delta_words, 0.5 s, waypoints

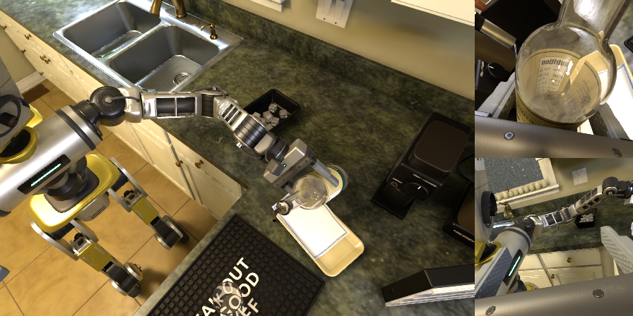R -411 387 105, 46 13 88, 88 7 -47, 110. L 153 584 289, 73 48 -48, -62 76 -19, 75. Camera 770, -5 83 55, 100 6 0

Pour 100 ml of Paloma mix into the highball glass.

R left 1 tipaway 0 L left 35 down 7 near 45 tipaway 19 cw 4 tipright 9 close 10
